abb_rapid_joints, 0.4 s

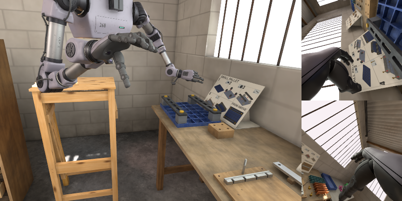R joints -15 10 136 0 -29 0, 485 -289 425, 83 -6 -56, 56 16 81, 96, tips 15 -12 123, 26 105 124, 5 106 125, -16 106 122, -40 102 103. L joints -56 67 83 -95 -49 109, 306 634 223, 54 76 -35, -84 50 -21, 69, tips 15 -5 124, 24 -89 125, 5 -89 125, -11 -40 66, -27 -38 60. Torso joints 643. Base. Camera 775 -639 482, -55 78 -31, 81 59 3
T_ROB_R: MoveAbsJ [-14.6,9.9,135.9,0.2,-28.7,-0.1], vmax, fine, tool0;
T_ROB_R: g_MoveTo 96.0;
T_ROB_R: Set_thumb [15.0,-12.0,123.1];
T_ROB_R: Set_index [25.9,105.5,124.4];
T_ROB_R: Set_middle [5.0,106.3,125.3];
T_ROB_R: Set_ring [-16.1,106.2,121.7];
T_ROB_R: Set_little [-39.7,102.1,103.2];
T_ROB_L: MoveAbsJ [-55.9,67.0,82.8,-95.3,-49.5,108.8], vmax, fine, tool0;
T_ROB_L: g_MoveTo 69.1;
T_ROB_L: Set_thumb [14.6,-5.0,124.5];
T_ROB_L: Set_index [24.3,-89.0,125.3];
T_ROB_L: Set_middle [5.0,-89.1,125.3];
T_ROB_L: Set_ring [-11.3,-40.1,65.7];
T_ROB_L: Set_little [-27.1,-37.8,59.7];
Set_torso [643.3];
Set_base [0.0,0.0,0.0];

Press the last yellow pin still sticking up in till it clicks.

T_ROB_R: Set_thumb [15.0,-11.9,123.1];
T_ROB_R: Set_index [25.9,105.4,124.4];
T_ROB_R: Set_middle [5.0,106.2,125.3];
T_ROB_R: Set_ring [-16.1,106.2,121.8];
T_ROB_R: Set_little [-39.7,102.0,103.2];
T_ROB_L: MoveAbsJ [-55.4,66.6,82.9,-95.5,-49.4,108.3], vmax, fine, tool0;
T_ROB_L: g_MoveTo 69.2;
T_ROB_L: Set_thumb [14.7,-5.4,124.4];
T_ROB_L: Set_index [24.7,-88.3,125.4];
T_ROB_L: Set_middle [5.0,-88.5,125.3];
T_ROB_L: Set_ring [-11.6,-40.0,65.2];
T_ROB_L: Set_little [-27.4,-38.0,59.4];
Set_base [0.1,0.0,0.0];
